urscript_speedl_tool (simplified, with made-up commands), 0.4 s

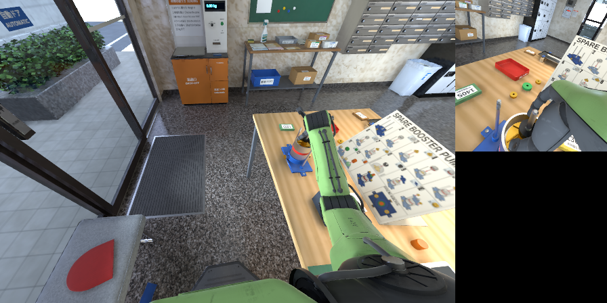R 376 496 526, -11 95 29, 94 0 35, 29, tips 28 16 124, 21 77 125, 7 44 64, -10 42 57. Base. Head -8 48. Camera 653, 0 74 67, 100 0 0

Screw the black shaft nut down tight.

speedl(in_tool([-0.008, 0.001, -0.002, 0.00, -0.15, -0.18]), a=5)
rq_move(178)
set_thumb([-0.002, 0.000, 0.000])
set_index([0.000, 0.000, 0.000])
set_middle([0.000, 0.000, 0.000])
set_ring([0.000, 0.000, 0.000])
set_base([0.000, 0.000, 0.000])
set_head([0.00, 0.00])
